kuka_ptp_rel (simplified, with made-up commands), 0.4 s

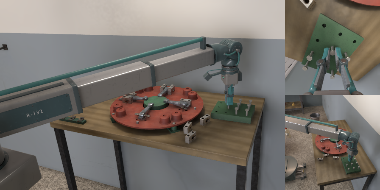R joints 36 91 248 241 0 -91 24, 817 -560 883, 0 0 -100, 87 50 0, 12. Torso joints 597. Camera -374 -805 1468, 80 44 -41, 44 -89 -9

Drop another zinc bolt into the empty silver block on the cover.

PTP_REL {A1 -0.17, A2 2.32, A3 -0.8, A4 -0.7, A5 -0.01, A6 -2.31, A7 0.69}
GRIP(0.0)
